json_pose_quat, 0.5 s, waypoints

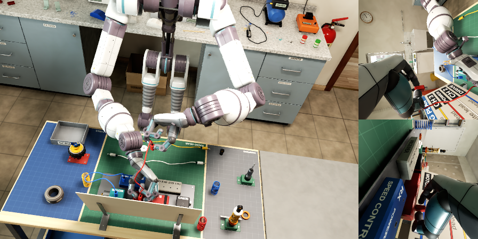R 853 6 70, 86 -17 -48, 25 96 10, 11, tips 23 36 133, 26 80 135, 9 55 86. L 788 34 358, 71 -41 -57, 50 87 -1, 2, tips 25 -41 133, 27 -71 135, 9 -55 79. Base. Camera 1475 116 1293, -67 0 -74, -10 99 10
{"right": {"position": [0.853, 0.006, 0.070], "rotation": [0.510, 0.134, 0.849, -0.021], "gripper": 0.011, "thumb": [0.023, 0.036, 0.133], "index": [0.026, 0.080, 0.135], "middle": [0.009, 0.055, 0.086]}, "left": {"position": [0.788, 0.034, 0.358], "rotation": [0.448, 0.226, 0.856, -0.122], "gripper": 0.002, "thumb": [0.025, -0.041, 0.133], "index": [0.027, -0.071, 0.135], "middle": [0.009, -0.055, 0.079]}, "base": [0.000, 0.000, 0.000]}

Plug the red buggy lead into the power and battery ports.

{"right": {"position": [0.795, 0.017, 0.101], "thumb": [0.025, 0.035, 0.133], "index": [0.026, 0.081, 0.135], "middle": [0.009, 0.055, 0.093]}, "left": {"position": [0.788, 0.033, 0.355], "gripper": 0.000, "thumb": [0.026, -0.045, 0.132], "index": [0.028, -0.067, 0.133], "middle": [0.009, -0.056, 0.079]}}
